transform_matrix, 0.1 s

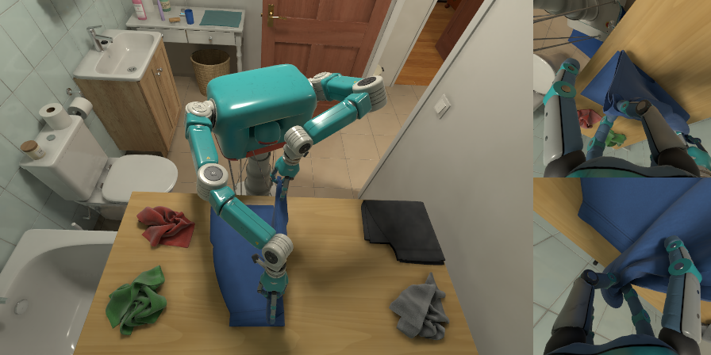R 706 -228 980, 38 -17 -91, 41 91 -1, 0, tips 0 -11 120, 75 0 122, 0 2 123, -75 0 122. L 370 -60 1088, 0 -17 -98, 39 91 -16, 0, tips 0 -1 120, 75 0 122, 0 -14 121, -75 0 122. Base. Camera 826 -339 1881, -51 24 -82, 37 93 4
right matrix: -0.831 0.406 0.380 0.706 0.366 0.914 -0.174 -0.228 -0.418 -0.005 -0.908 0.980; gripper: 0.000; thumb: 0.000 -0.011 0.120; index: 0.075 0.000 0.122; middle: 0.000 0.002 0.123; ring: -0.075 0.000 0.122
left matrix: -0.921 0.390 -0.003 0.370 0.385 0.907 -0.173 -0.060 -0.065 -0.161 -0.985 1.088; gripper: 0.000; thumb: 0.000 -0.001 0.120; index: 0.075 0.000 0.122; middle: 0.000 -0.014 0.121; ring: -0.075 0.000 0.122
base: 0.000 0.000 0.000

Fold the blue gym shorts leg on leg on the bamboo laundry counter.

right matrix: -0.830 0.407 0.382 0.705 0.367 0.914 -0.175 -0.228 -0.420 -0.005 -0.908 0.980; thumb: 0.000 0.018 0.095; index: 0.075 0.000 0.121; middle: 0.000 -0.038 0.069; ring: -0.076 0.000 0.122
left matrix: -0.921 0.391 -0.003 0.369 0.385 0.906 -0.174 -0.060 -0.065 -0.161 -0.985 1.088; thumb: 0.000 -0.027 0.093; middle: 0.000 0.026 0.080; ring: -0.074 0.000 0.122
